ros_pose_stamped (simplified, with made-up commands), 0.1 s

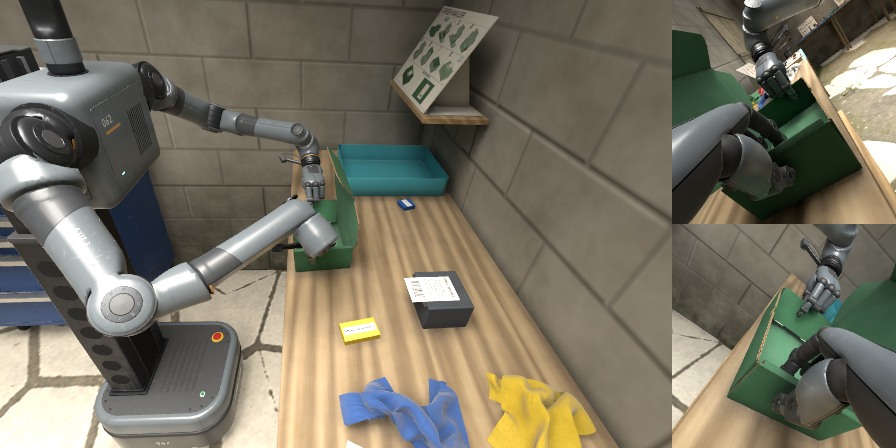R 536 -69 53, 2 16 -99, 3 99 16, 0, tips 15 37 123, 24 55 123, 6 46 62, -14 43 57. L 534 169 58, 7 -35 -93, -19 91 -36, 0, tips 16 -41 123, 25 -68 124, 6 -47 65, -13 -42 57. Base. Camera 531 -744 662, 8 80 -59, 100 -6 5
right_pose: {position: {x: 0.5364, y: -0.0687, z: 0.0534}, orientation: {x: 0.015, y: 0.997, z: 0.078, w: 0.010}}
right_gripper: {position: 0.0000}
right_thumb: {thumb_x: 0.0153, thumb_y: 0.0365, thumb_z: 0.1231}
right_index: {index_x: 0.0243, index_y: 0.0554, index_z: 0.1226}
right_middle: {middle_x: 0.0056, middle_y: 0.0464, middle_z: 0.0619}
right_ring: {ring_x: -0.0136, ring_y: 0.0431, ring_z: 0.0568}
left_pose: {position: {x: 0.5337, y: 0.1694, z: 0.0579}, orientation: {x: -0.099, y: 0.978, z: -0.183, w: 0.015}}
left_gripper: {position: 0.0000}
left_thumb: {thumb_x: 0.0163, thumb_y: -0.0414, thumb_z: 0.1226}
left_index: {index_x: 0.0254, index_y: -0.0678, index_z: 0.1242}
left_middle: {middle_x: 0.0056, middle_y: -0.0471, middle_z: 0.0652}
left_ring: {ring_x: -0.0135, ring_y: -0.0420, ring_z: 0.0568}
base: {forward: 0.0000, left: 0.0000, turn_left: 0.000}

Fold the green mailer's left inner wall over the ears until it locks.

right_pose: {position: {x: 0.5359, y: -0.0691, z: 0.0442}, orientation: {x: 0.015, y: 0.997, z: 0.078, w: 0.000}}
right_thumb: {thumb_x: 0.0213, thumb_y: 0.0631, thumb_z: 0.1116}
right_index: {index_x: 0.0223, index_y: 0.0368, index_z: 0.1131}
right_middle: {middle_x: 0.0056, middle_y: 0.0452, middle_z: 0.0632}
right_ring: {ring_x: -0.0135, ring_y: 0.0432, ring_z: 0.0568}
left_pose: {position: {x: 0.5358, y: 0.1671, z: 0.0421}, orientation: {x: -0.098, y: 0.982, z: -0.158, w: 0.007}}
left_gripper: {position: 0.0005}
left_thumb: {thumb_x: 0.0204, thumb_y: -0.0660, thumb_z: 0.1111}
left_index: {index_x: 0.0234, index_y: -0.0443, index_z: 0.1157}
left_middle: {middle_x: 0.0056, middle_y: -0.0461, middle_z: 0.0651}
left_ring: {ring_x: -0.0134, ring_y: -0.0422, ring_z: 0.0564}
